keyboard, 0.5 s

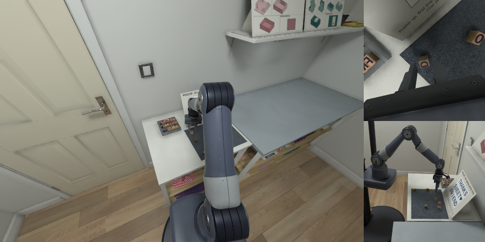R 75 653 581, 0 100 1, 100 0 1, 34. Base. Camera 702, 0 70 71, 100 0 0

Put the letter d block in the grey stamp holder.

> f17 x34
